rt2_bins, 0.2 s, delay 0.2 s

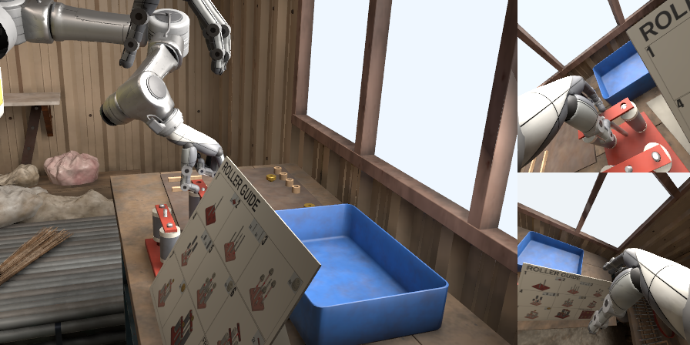R 596 -373 470, 0 0 -100, 100 -7 0, 104, tips 9 -10 133, 25 112 135, 7 113 135, -11 113 131. L 602 -53 158, 4 -3 -100, -94 -34 -3, 9, tips 17 -33 123, 18 -67 124, 7 -49 68, -11 -46 61. Base. Camera 715 -1088 569, 0 94 -33, 100 1 4

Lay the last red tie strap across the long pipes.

0 128 128 128 128 128 128 0 128 128 128 128 128 128 128 128 128 128 128 128 127 128 125 128 128 128 255 128 128 128 128 128 128 128 128 128 128 128 128 128 128 128
